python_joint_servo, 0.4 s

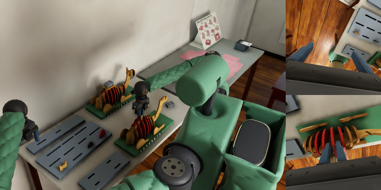R joints 68 76 -85 135 -106 82 -110, 513 -355 168, 0 0 -100, -18 -98 0, 16. L joints 90 58 -81 112 93 -98 54, 719 307 383, 0 0 -100, 0 -100 0, 110. Torso joints 749. Base. Camera -80 812 1296, 36 -72 -59, -88 -47 4
right.servo_j([1.183, 1.333, -1.483, 2.355, -1.847, 1.433, -1.923])
right.gripper.move(0.016)
left.servo_j([1.570, 1.016, -1.418, 1.949, 1.622, -1.710, 0.936])
left.gripper.move(0.110)
torso.move(0.749)
base.move(0.000, 0.000, 0.000)

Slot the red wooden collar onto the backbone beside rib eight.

right.servo_j([1.210, 1.234, -1.427, 2.276, -1.749, 1.502, -1.655])
left.servo_j([1.569, 1.015, -1.418, 1.945, 1.622, -1.710, 0.934])
